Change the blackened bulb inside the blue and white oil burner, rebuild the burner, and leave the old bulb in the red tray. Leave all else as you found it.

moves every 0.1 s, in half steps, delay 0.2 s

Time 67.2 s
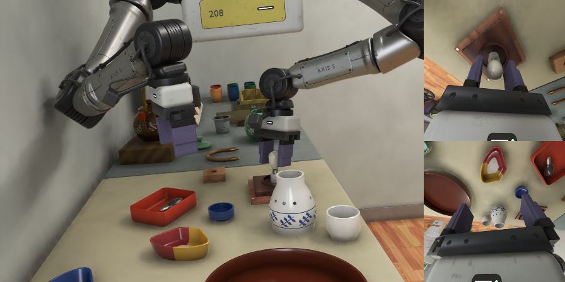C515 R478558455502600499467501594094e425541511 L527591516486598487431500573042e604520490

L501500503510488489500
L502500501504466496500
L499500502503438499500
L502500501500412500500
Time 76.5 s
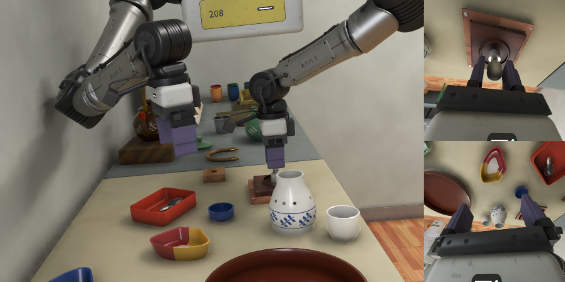C515 R478558455502600499467501594094e425541511 L527591516500600500493500600035e590505482

L500500500500392500500
L500500500500392500500
L500502500500390500500
L500502500500392500500
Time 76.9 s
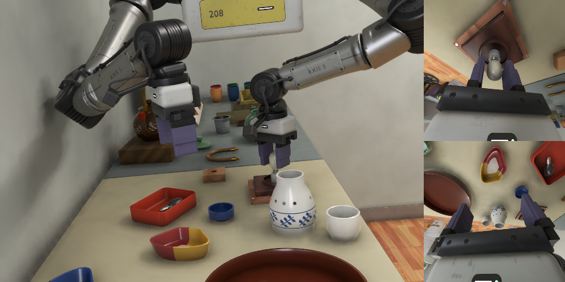C515 R478558455502600499467501594094e425541511 L527591516500600500424500565035e598517487

L499500502500392500500
L500500500500392500500
L500500500500392500500
L500502500500392500500
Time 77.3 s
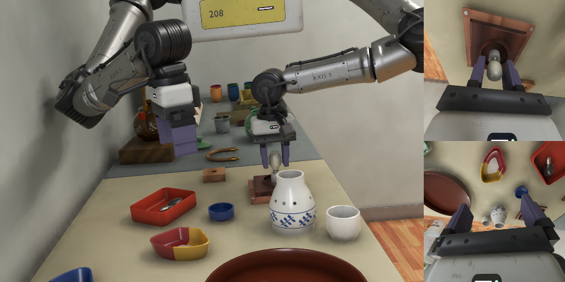C515 R478558455502600499467501594094e425541511 L527591516500600501400500491035e604528495

L499500502500392500500
L500500500501392498500
L500500500501392498500
L500502500500390500500
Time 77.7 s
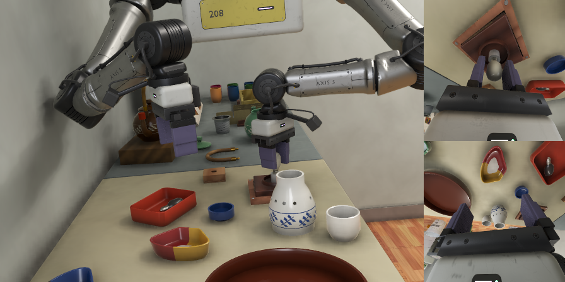C515 R478558455502600499467501594094e425541511 L527591516499600500429500429035e608538504

L500502500498390499500
L499500502500392500500
L497500501500392500500
L500500500500392500500
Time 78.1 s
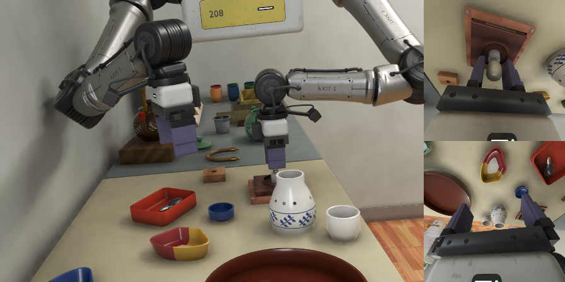C515 R478558455502600499467501594094e425541511 L527591516500600500512500401035e609548514

L500500500500392500500
L500500500500392500500
L500502500500392500500
L500502500500392500500
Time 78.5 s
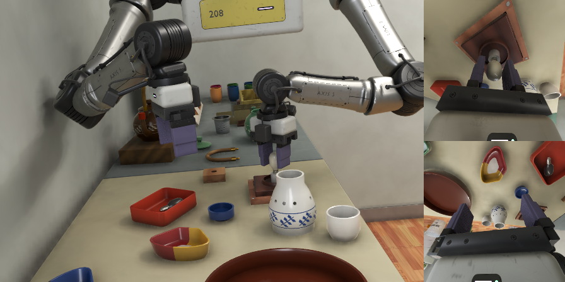C515 R478558455502600499467501594094e425541511 L527591516500600501579501439035e607557526

L500500500499392497500e474534561
L499500502499392497500
L498500499500392500500
L500500500500392500500
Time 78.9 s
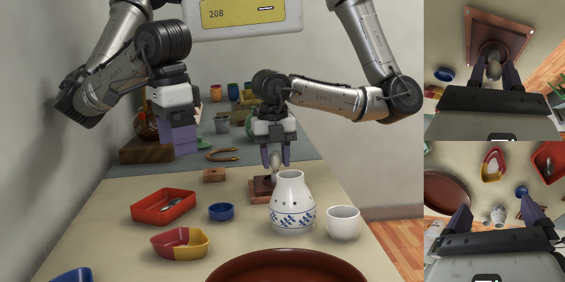C515 R478558455502600499467501594094e425541511 L527591516499600501600501504035e603565540

L500500500500392500500e457524568
L499500502498392499500e460518556
L500500500498396499500e477510533
L500500500500416500500e492502512
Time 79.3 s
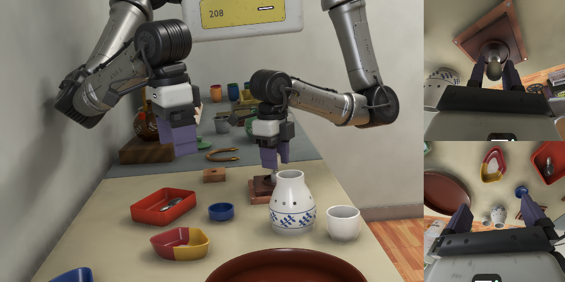C515 R478558455502600499467501594094e425541511 L527591516499600501559500581035e594572554

L501500498500438500500e500500500
L499500497500466500500
hold
L499500502
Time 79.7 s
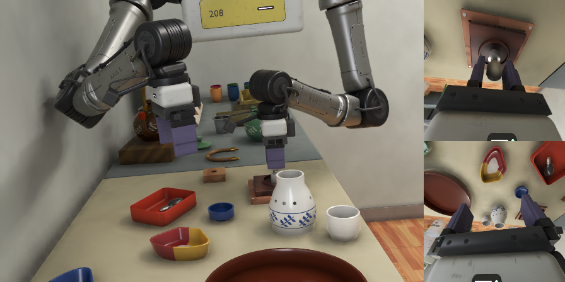C515 R478558455502600499467501594094e425541511 L527591516500600500500500600035e591573559

L502500501500502500487
hold
L500500500500500500500
hold
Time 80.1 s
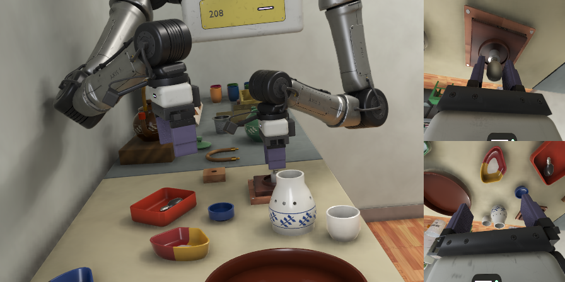C515 R478558455502600499467501594094e425541511 L527591516500600500495500600035e591573559

hold
hold
hold
hold
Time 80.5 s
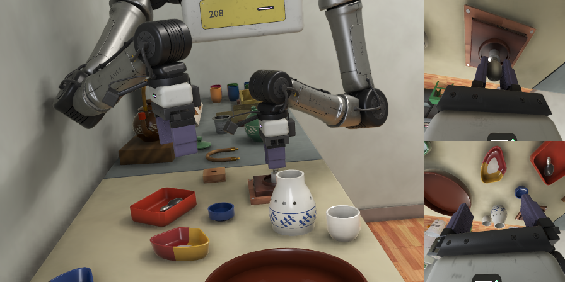C515 R478558455502600499467501594094e425541511 L527591516500600500495500600026e591573559

L500500500500522500500
L500500500500548500500e525490463
L500500500500576500500
L500500500500596500500
L500500500500606500500e543470428
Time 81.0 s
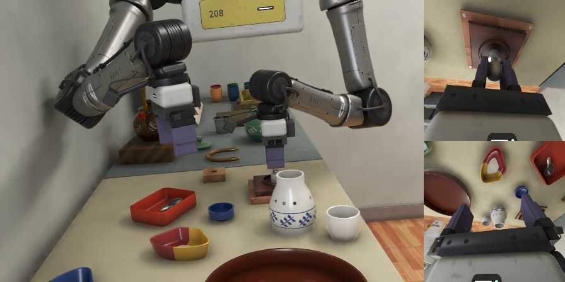C515 R478558455502600499467501594094e425541511 L527591516500600500512500599026e593572556

L500500500500608500500
L500500500500608500500
L500500500500608500500e528462431
L500500500500608500500
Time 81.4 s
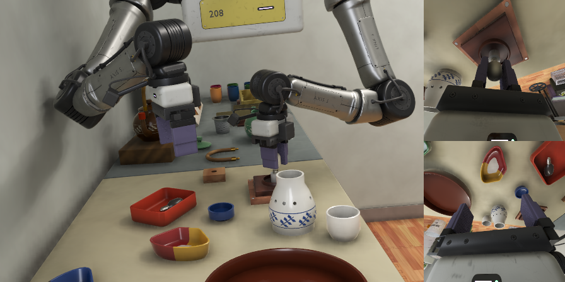C515 R478558455502600499467501594094e425541511 L527591516500600500569500572026e602566541

L500500500500608500500
L500500500499608502500
L500500500499608502500e513456439
L500500500500608500500
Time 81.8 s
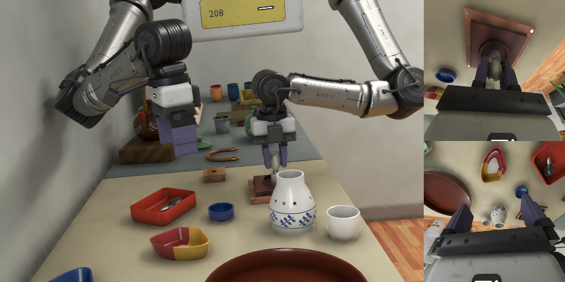C515 R478558455502600499467501594094e425541511 L527591516500600500600500501026e607558528

L500500500500608500500
L500500500499608502500
L500500500499608502500
L500500500500608500500
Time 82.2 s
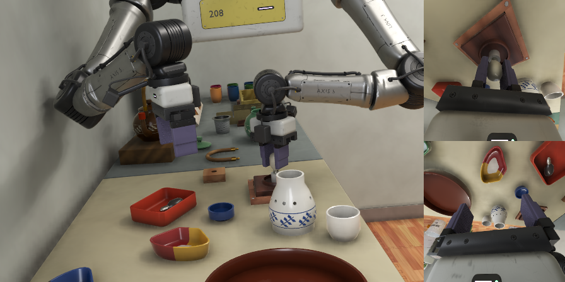C515 R478558455502600499467501594094e425541511 L527591516500600500564500423026e609549515

L498500499500610500500e492450449
L498500499500608500500
L500500500500608500500
L500500500502608501500
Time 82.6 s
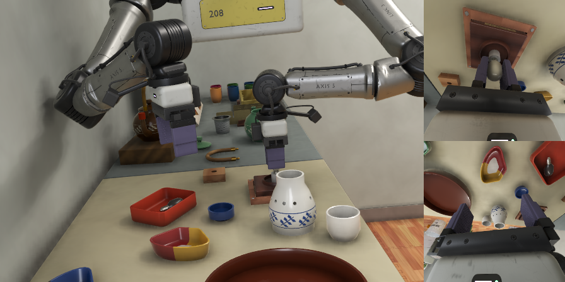C515 R478558455502600499467501594094e425541511 L527592516500600500489500401026e608540505

L500500500502608501500
L500500500500608500500
L500500500500608500500
L500500500500610500500
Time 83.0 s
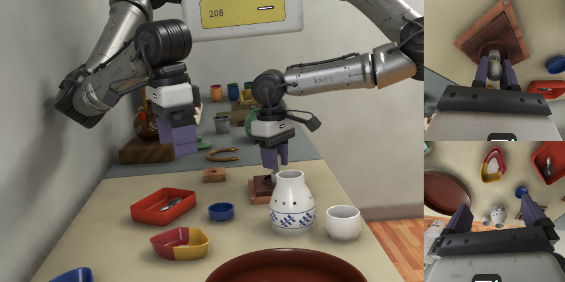C515 R478558455502600499467501594094e425541511 L527592516500600500428500431026e605530496

L500500500500610500500
L500500500500608500500e466444465
L500500500500608500500
L498500499500608500500
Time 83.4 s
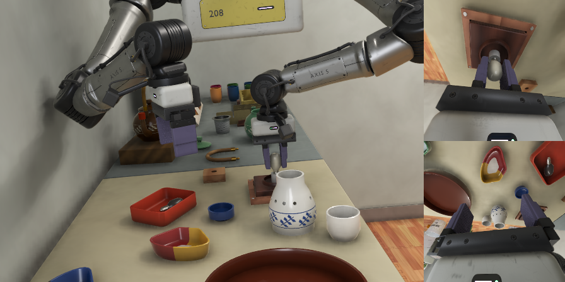C515 R478558455502600499467501594094e425541511 L527592516500600500400500504026e600519489

L498500499500608500500
L500500500500608500500e469458482
L499500502500608500500e474472489
L499500502500610500500
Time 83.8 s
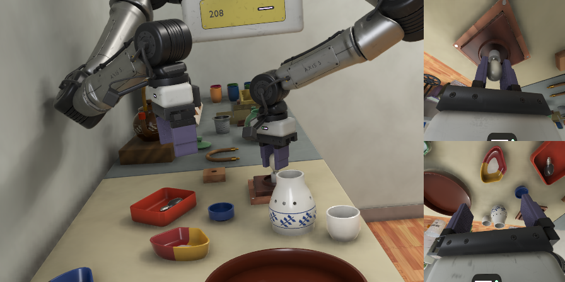C515 R478558455502600499467501594094e425541511 L527592516500600500440500580026e591507483

L500500500500606500500
L500500500500586500500
L500500500500562500500
L500500500500534500500e486486497
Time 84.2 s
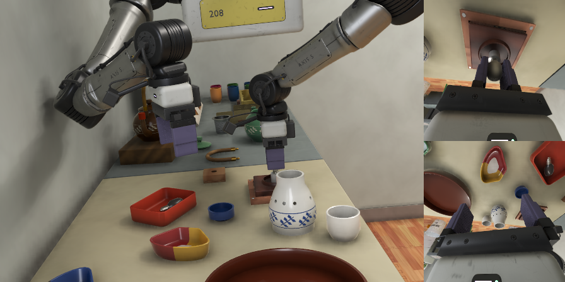C515 R478558455502600499467501594094e425541511 L527592516500600500515500599026e583499480

hold
hold
hold
L500500500500500500510
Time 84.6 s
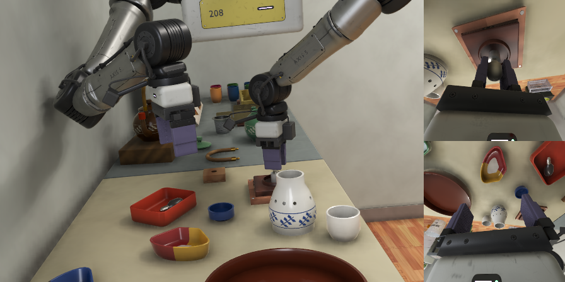C515 R478558455502600499467501594094e425541511 L527592516500600500543500590026e579495479

hold
hold
hold
hold
hold
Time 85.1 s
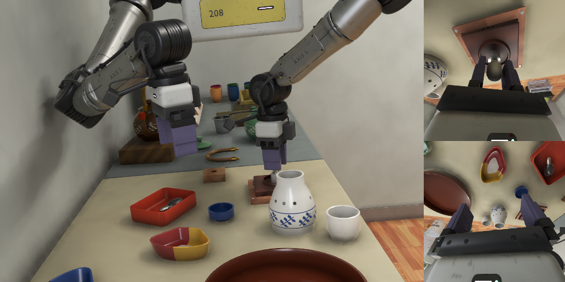C515 R478558455502600499467501594094e425541511 L527592516500600500543500590036e579495479

L500500500500488500500
L500500500500466500500
L500500500500438500500
L500500500500410500500
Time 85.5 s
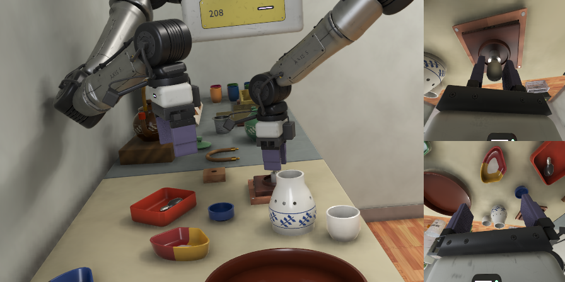C515 R478558455502600499467501594094e425541511 L527592516500600500540500592036e580495479

L500500500500394500500
L500500500500390500500
L500502500500390500500
L499502502500390500500
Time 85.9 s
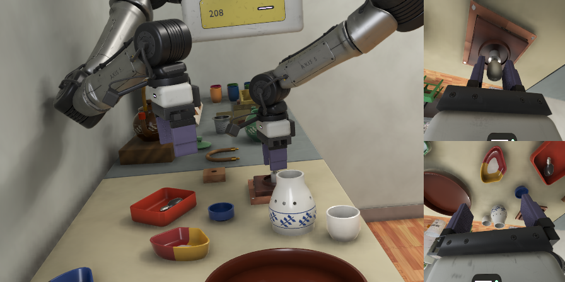C515 R478558455502600499467501594094e425541511 L527592516500600500472500596036e588504481

L500500500500390500500
L500500500500388500500
L500500500500388500500
L499500502500390500500
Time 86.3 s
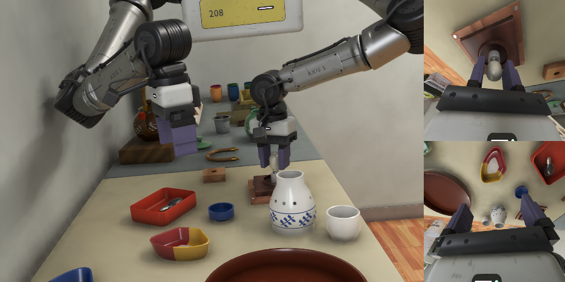C515 R478558455502600499467501594094e425541511 L527592516500600500411500546036e597516487

L500500500500390500500
L500502500500388500500
L500502500500390500500
L500500500500390500500
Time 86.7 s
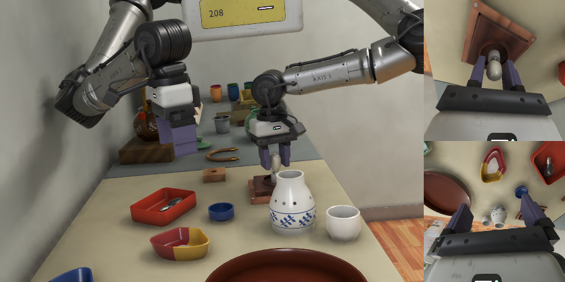C515 R478558455502600499467501594094e425541511 L527592516500600500403500476036e604527494

L500500500500388500500
L500500500500388500500
L500500500501390498500
L500500500501390498500
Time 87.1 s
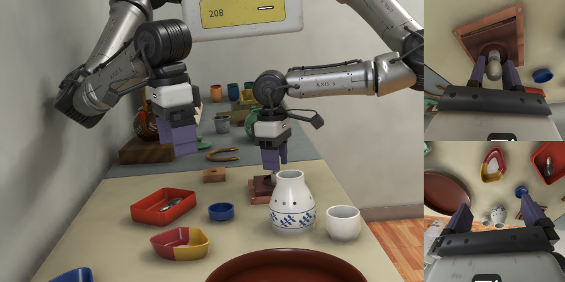C515 R478558455502600499467501594094e425541511 L527592516499600500451500413036e608538503

L500502500500390500500
L499502502500390500500
L499500502500388500500
L500500500498388499500
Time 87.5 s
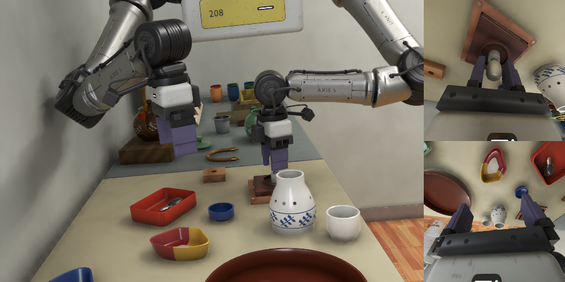C515 R478558455502600499467501594094e425541511 L527592516500600501529501404036e609548514

L500500500498390499500
L500500500500390500500e487540556
L500500500500388500500
L500500500500390500500
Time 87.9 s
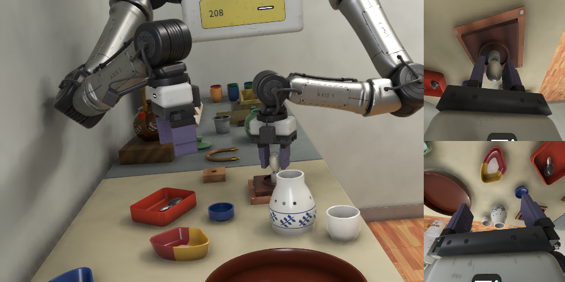C515 R478558455502600499467501594094e425541511 L527592516500600500594500465036e607557526

L499500502500390500500
L499500502500390500500e468534567
L500500500500402500500
L500500500498424499500
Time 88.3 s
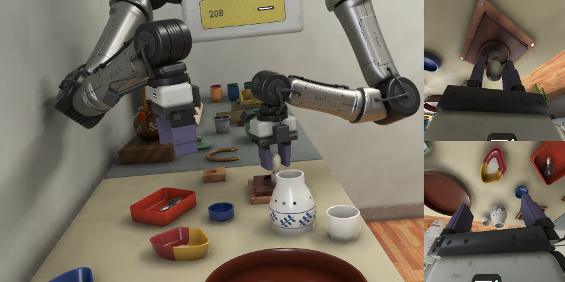C515 R478558455502600499467501594094e425541511 L527592516499600500590500545036e603566540

L500500500498450499500
L500500500500478500500
hold
hold
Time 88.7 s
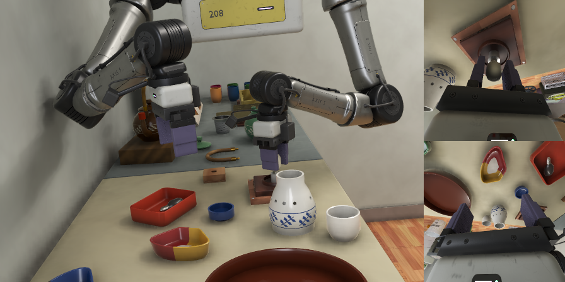C515 R478558455502600499467501594094e425541511 L527592517500600500558500582036e597570551

L498500499500500500487
hold
L500500500
hold
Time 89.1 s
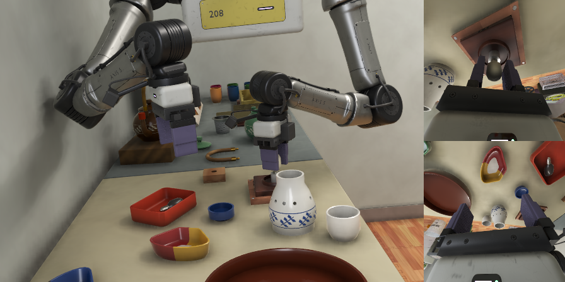C515 R478558455502600499467501594094e425541511 L527592516499600500557500582036e597571551

hold
hold
L500500500500512500500
L500500500500532500500e516488472
L500500500500560500500
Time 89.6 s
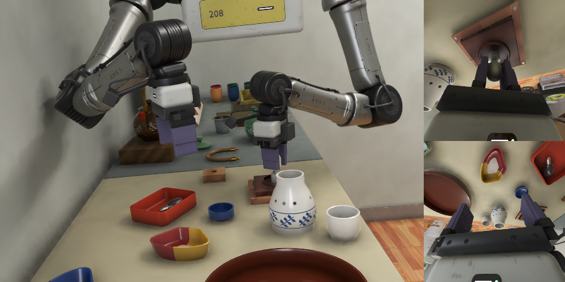C515 R478558455502600499467501594094e425541511 L527592516499600500557500582026e597571551

L501500498500584500500
L501500498500598500500
L500500500500604500500
L500500500500604500500e525462432
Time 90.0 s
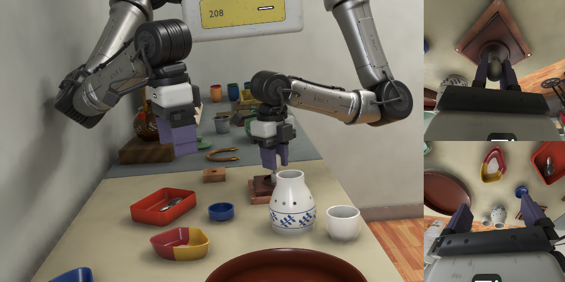C515 R478558455502600499467501594094e425541511 L527592516500600500585500553026e601567543

L500500500499604502500
L500500500499604502500
L500502500500604500500
L498502499500604500500
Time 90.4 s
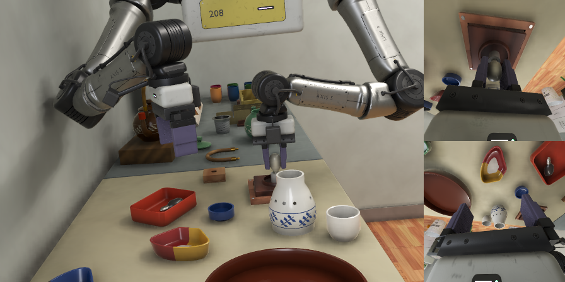C515 R478558455502600499467501594094e425541511 L527592516500600500598500480026e607559530

L498500499499604502500
L498500499499604502500e505456446
L498502499499602502500
L500502500499604502500
